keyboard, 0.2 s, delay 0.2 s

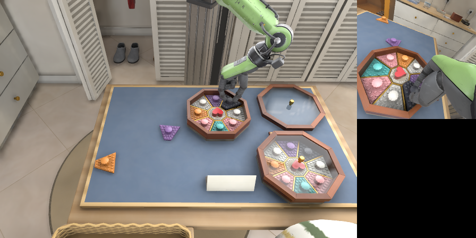R 168 549 568, 0 98 -20, -98 5 21, 7, tips 15 32 124, 15 63 125, 6 45 63, -10 42 56. Base. Camera 604, 1 75 66, 100 -1 0

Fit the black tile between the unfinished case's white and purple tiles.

> d1 f4 e1 x7
